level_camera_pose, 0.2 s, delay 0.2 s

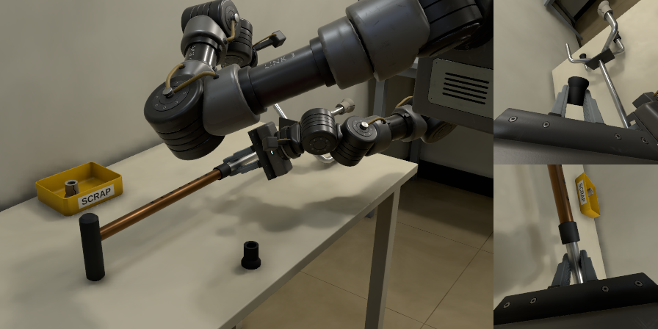R -30 534 1159, -85 47 22, -40 -86 31, 18. L 15 382 1251, 19 63 75, 26 71 -66, 26. Base. Camera 607, 0 42 91, 100 0 0
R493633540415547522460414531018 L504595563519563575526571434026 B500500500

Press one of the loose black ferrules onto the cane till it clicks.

R493633540415547522460413530000 L520597588524567571539560430000
